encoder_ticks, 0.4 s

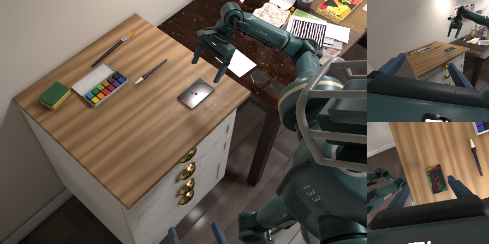R joints -34 59 62 115 -88 100 -36, 311 -481 154, 36 28 -89, 63 -78 1, 97. L joints 11 31 1 132 -83 64 -59, 380 97 245, 29 -95 -7, -87 -24 -43, 110. Torso joints 432. Camera 420 425 1210, -2 -55 -83, -100 4 0
1665,2723,2756,3356,1047,3182,1641,97,2171,2395,2060,3555,1100,2771,1379,110,432

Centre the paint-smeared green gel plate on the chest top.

1640,2775,2614,3265,973,3111,1522,97,2171,2395,2061,3556,1101,2771,1379,110,432
